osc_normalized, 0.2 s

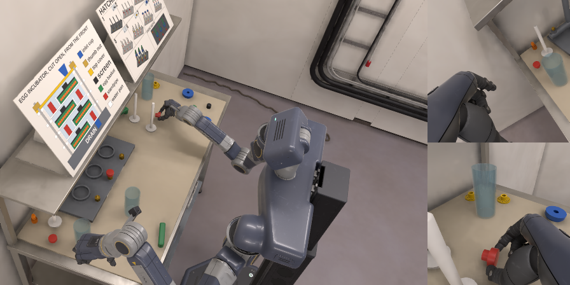R 573 -437 901, 57 8 -82, 25 -96 9, 13, tips 15 26 124, 15 65 125, 6 44 68, -10 40 60, -20 38 54. L 485 378 1122, 0 0 -100, -100 0 0, 72, tips 15 12 123, 15 -106 124, 7 -44 75, -10 -40 66, -21 -39 60. Base. Camera 184 898 2344, 6 -66 -75, -94 -28 17

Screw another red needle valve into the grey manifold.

[0.009, -0.022, 0.004, -0.161, 0.094, 0.122, 1.00, 0.000, 0.000, 0.000, 0.000, 0.000, 0.000, 0.000, 0.000, 0.000, 0.000, 0.000, 0.000, 0.000, 0.000, 0.000, 0.000, 0.000, 0.000, 0.000, 0.000, 0.000, -0.50, 0.000, 0.000, 0.000, 0.000, 0.000, 0.000, 0.000, 0.000, 0.000, 0.000, 0.000, 0.000, 0.000, 0.000, 0.000, 0.000, 0.000, 0.000]
